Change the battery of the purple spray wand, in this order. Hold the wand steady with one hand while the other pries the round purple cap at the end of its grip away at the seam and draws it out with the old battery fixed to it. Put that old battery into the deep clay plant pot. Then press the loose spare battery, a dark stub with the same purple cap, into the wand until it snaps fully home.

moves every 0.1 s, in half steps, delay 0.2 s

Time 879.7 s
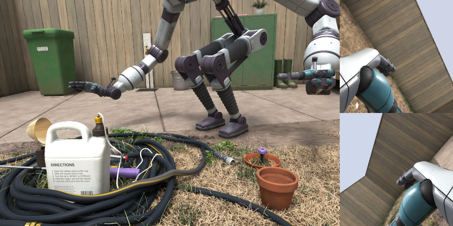C513 R365541616485488402404479517119t521486652i530630654m506630655e478496712 L603521450405489470469508595119t521513652i530370654m506370654e685460564

hold
R505500495502500502500t500503501i500497501m500496500 L496502501t500497501i500503501m500504500
R511502485505498503500t500507501i500493501m500493500 L491504504502500500500t500493501i500507501m500507500
R520504471510496508500t500510501i500490501m500490500 L481510508506502499500t500490501i500510501m500510500
R532504456515494511500t500511500i500490500m500489500 L471516510508502498500t500489500i500510500m500511500
R546506437522492516500t500510500i500490500m500489500 L460522515510502498500t500490500i500510500m500511500
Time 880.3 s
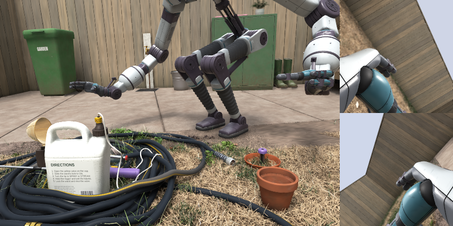C513 R367541614486490401404477516112t521492653i530624655m506625654e478496712 L602522450405489470469507595112t522508653i530376655m506375654e684460565

R560508418527488521500t500510500i500490500m500489500 L453526518511504496500t500490500i500510500m500511500
R568510408532486524500t500510500i500490500m500490500 L445528520513504495500t500490500i500510500m500510500
R570512405532486524500t500511500i500490500m500489500 L443530520515504495500t500489500i500510500m500511500
R571510403532486524500t500511500i500490500m500489500 L441532523518504496500t500489500i500510500m500511500
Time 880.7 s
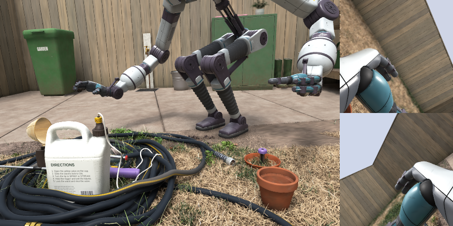C513 R378543600493505400407463505085t521505653i530610655m506611654e480497712 L593527453404493471471501596085t522495653i530390655m506389654e683462565

R574510398534486525500t500511500i500489500m500489500 L440534523515506495500t500495500i500502500m500502500
R575510400534486525500t500510500i500490500m500495500 L440534523515506495500t501479498i500513499m500507499
R573510403534486523500t500502500i500496500m500495500 L440534523515504495500t500501500i500502500m500502500
R573512403534486523500t500502500i500497500m500496500 L439532521515504495500t500501500i500502500m500503500
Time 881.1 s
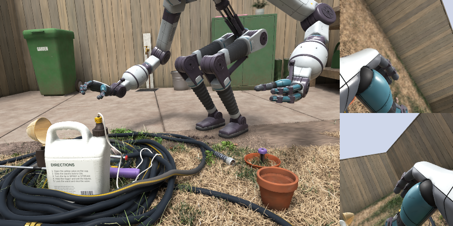C513 R393546579499528404416448486058t521518653i530597655m506597655e482499710 L580534458403499474474490596065t522484653i530399655m506399654e681466566

R576512398534484525500t500499500m500499500 L439532521515504495500
R576510398534484525500t500510499i500492499m500498499 L441532523515504495500
R575510400532486524500t500501500i500500499m500499500 L443530522515504495500
R575510400534486523500t500504500i500498500m500498500 L445530520515506495500
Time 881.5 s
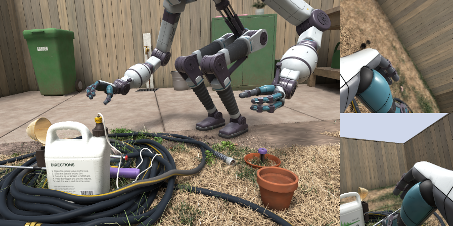C513 R409550559501550413429440464052t521521653i530592655m506594654e482502705 L568541463403504477476480595059t522482653i530403655m506402654e677472569

R578512395534486525500t500498500i500504500m500500501 L443532520515506495500
R576510396534486525500 L441534521515504495500
R577512400534486523500i500502500 L440532523518504496500
R575510400534486523500e455508432 L440532523517504494500
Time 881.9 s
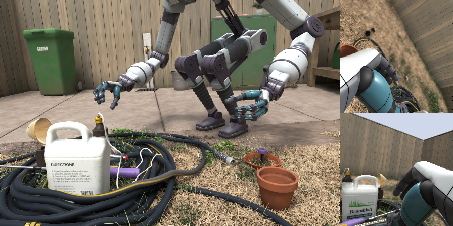C513 R425553538498569427444439444047t521525653i530591654m506593655e480506697 L555548468402510481479471593059t522482653i530403655m506402654e671479571

R578512395534486525500 L441532521515504495500
R576512396534486525500 L441532521513504495500
R577512400534486523500 L443532520515504495500
R575512400534486523500e462506388 L447530520513504495500
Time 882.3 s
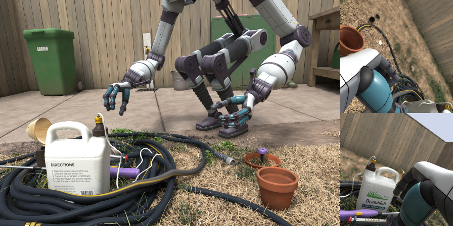C513 R440556517489583445461446425049t521524653i530593654m506593655e473509681 L543555472402514485480461590059t522482653i530403655m506402654e662488578

R578514397534486523500 L451526519512504497500
R578514395534486523500 L458526515508504498500
R577514400534486523500e495498364 L464522514505502497500
R566518408532486524500e498492367 L471516510
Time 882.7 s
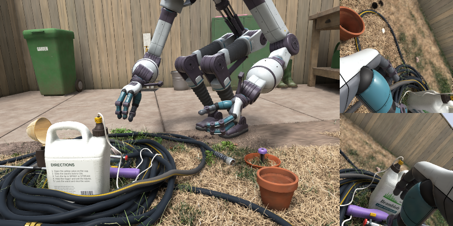C513 R458560494476592468479463410049t521524653i530593654m506593655e468512650 L531562477402518489482453586059t522482653i530403655m506402654e649498584

R554528419531486522500e505488372 L479510509502500500500
R537542433529488520500e509484390 L491506504502500500500
R516550452527490519500
R496560470521492514500
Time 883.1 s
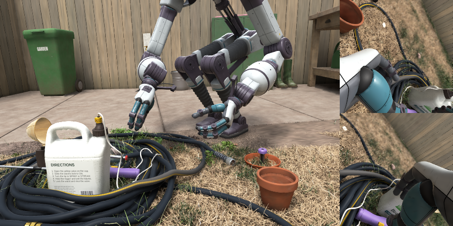C513 R468565479464592484492479402049t521524653i530593654m506593655e468510630 L526564479402519490482452586059t522482653i530403655m506402654e644501587

R482570483517492511500
R476568493512494508500
R475556497507496505500
R481540498503498503500
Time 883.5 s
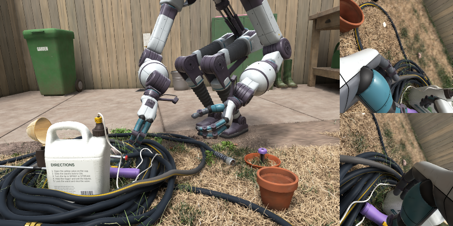C513 R467579474455589495499494400049t521524653i530593654m506593655e470507614 L526564479402519490482451585059t522482653i530403655m506402654e643501588

R487528499
R494516501
hold
hold
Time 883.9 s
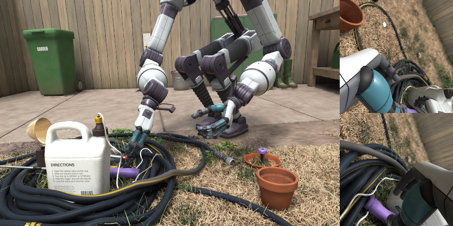C513 R463586473453588497500496400049t521524653i530593654m506593655e472506610 L526564479402519490482451585059t522482653i530403655m506402654e643501588

hold
R500502498
R497508497e494494491
R493518495t500501500i500499500m500498499e497494488
R489532494502500500500t500504500i500498500
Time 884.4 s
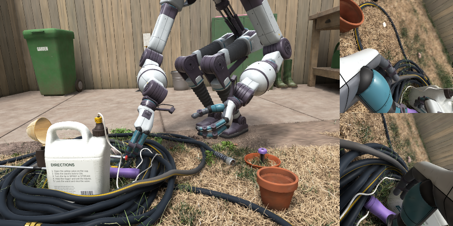C513 R463587473453588496500496400049t521524653i530593654m506593655e472507610 L526564479402519490482451585059t522482653i530403655m506402654e643501588

R486544491t500501500i500499500m500499500
R479550490t500504500i500498500m500499500
R476554493t500499500i501500500
R476550495i500501500e502488469
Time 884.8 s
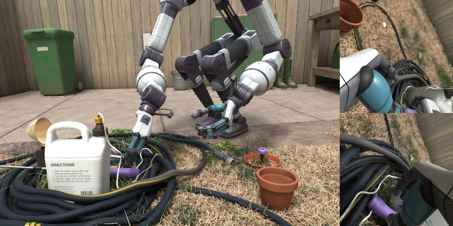C513 R461593472453588497500497400045t522526653i530591654m506591654e473505606 L526564479402519490482451585059t522482653i530403655m506402654e643501588

R477544497i500501500e489482468
R479536498e485480468
R485530499e488480472
R487520499e490484480
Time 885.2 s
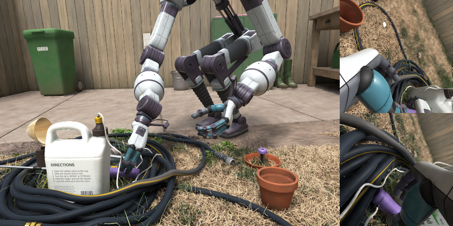C513 R456604470453588497500497400045t521525653i530592654m506591654e474503600 L526564479402519490482451585059t522482653i530403655m506402654e643501588

R492514500e493490485
R496506501m500501500
hold
R500500500
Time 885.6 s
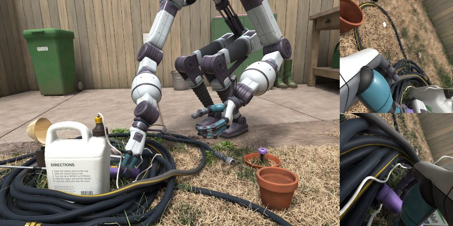C513 R453609470453588497500497400045t521525653i530592654m506591654e472500595 L526564479402519490482451585059t522482653i530403655m506402654e643501588

Rt500501500i500499500m500498500
Rt500504500i500495500m500495500
hold
Rt500504500i500495500m500495500
Rt500503500i500495500m500495500
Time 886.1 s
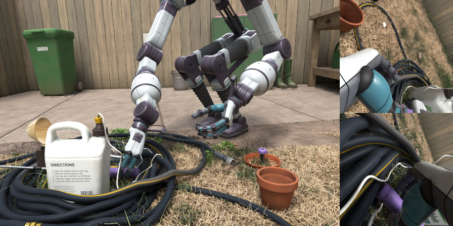C513 R453609470453588497501497400043t521526653i530590654m506589654e472499595 L526564479402519490482451585059t522482653i530403655m506402654e643501588

Rt500503500i500495500m500495500
Rt500503500i500495500m500495500
Rt499500500i500499500m499500500
R500500500t501518496i500489497m500495498
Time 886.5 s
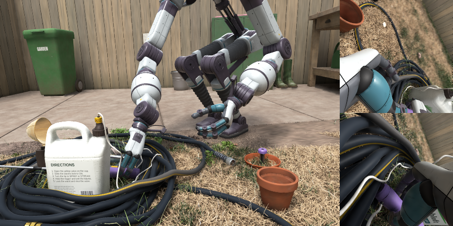C513 R453609470453588497501497400032t522530653i530583655m506583655e472499595 L526564479402519490482451585059t522482653i530403655m506402654e643501588

Rt504536487i499478492m500489495
Rt506548479i499470487m501484493
Rt506546480
Rt506546480i500468487m501482493
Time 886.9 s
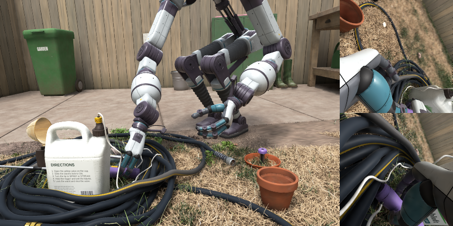C513 R453609470453588497501497400029t521533653i530582654m506582654e472499595 L526564479402519490482451585059t522482653i530403655m506402654e643501588

hold
Rm501483494
hold
hold
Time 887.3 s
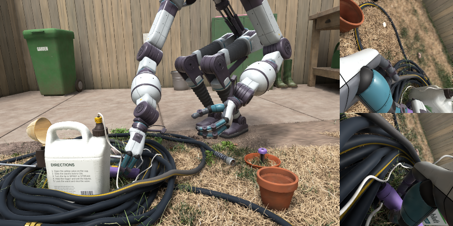C513 R453609470453588497501497400027t522533653i524582654m505580653e472499595 L526564479402519490482451585059t522482653i530403655m506402654e643501588

R500500500500502500500t504547479m501486494 Le515494483
Le523490473
hold
Rt503547479i506467487 Le516494478
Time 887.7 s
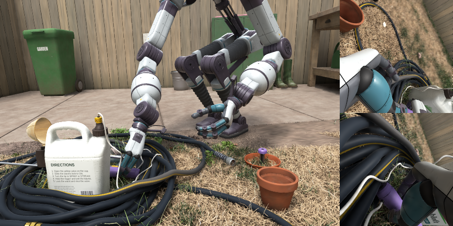C513 R453609470453588497501497400027t523533653i523582653m505580653e472499595 L526564479402519490482451585059t522482653i530403655m506402654e644501587

hold
R500498500 Le516492478
Rt501546479i497469487m501485494
Le514494479
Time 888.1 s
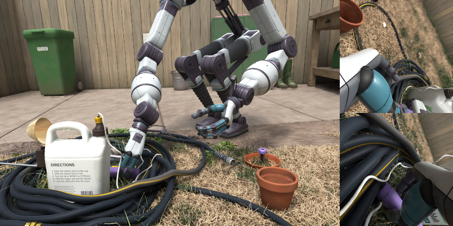C513 R453609470453588498500497400027t523533653i532582654m506581654e472499595 L526564479402519490482451585059t522482653i530403655m506402654e647499582

hold
Le512494481
hold
Le510494481
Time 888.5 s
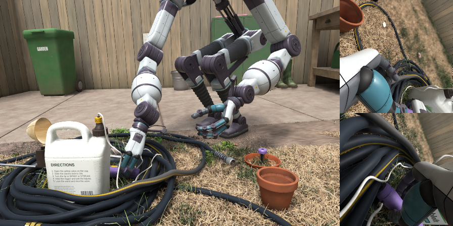C513 R453609470453588498500497400027t521534652i529582654m506581654e472500595 L526564479402519490482451585059t522482653i530403655m506402654e650498579

R500496500 L496500499
R500488500499498496500e478494505 L489502498
R500476500498500492500e466490511 L480506500
R498462498500500490500e455488518 L469510500
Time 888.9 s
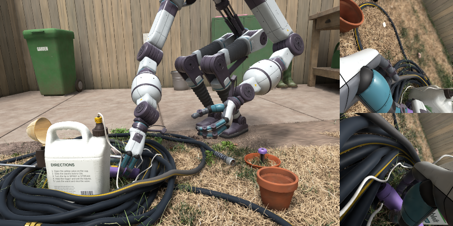C513 R453609470453588498500497400027t521534652i529582654m506581654e471499595 L525564479402519490482451585059t522482653i530403655m506402654e651497576

R498448502501498485500e446488526 L457512501
R501438504500498482500e437482532 L449514501
R500432510500496480500 L443514502
R503434516500494482500t505546480i500468487 L441518502
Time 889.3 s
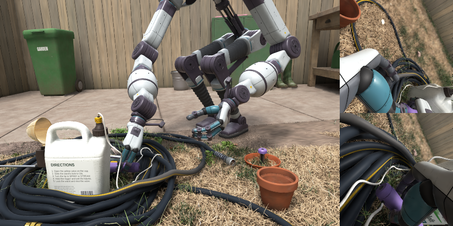C513 R453602471459591497500497400027t521534652i529582654m506581654e464497599 L520566479402519490482451585059t522482653i530403655m506402654e647501576

R500438520500494482500 L439518501e453528490
R505442523503492483500 L437518501e452526488
R503450522501492485500 L439518501e449526492
R503462516500494490500 L441516502e449526499
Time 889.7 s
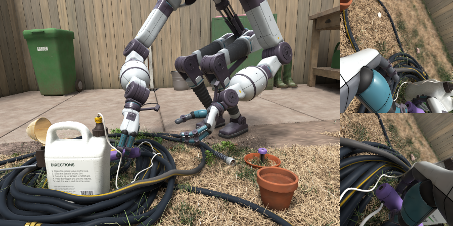C513 R454587474473596496503496400027t521534653i531582654m506581654e448492608 L506570479402519490482451585059t522482653i530403655m506402654e634508574

R503480512500498492500 L445516502e451522500
L451514500e455518499
L463512500e463514500
L474508502e475510499
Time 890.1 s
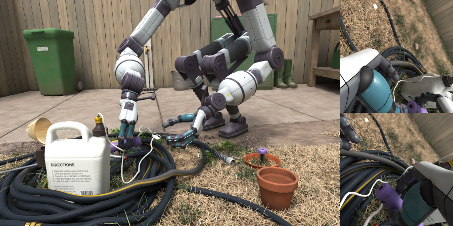C513 R455581477478598495506496400027t521534653i531582654m506582654e443490612 L495573479402519490482451585059t522482653i530403655m506402654e626512574

R500498500 L484506501e485506499
Le494502499
hold
hold
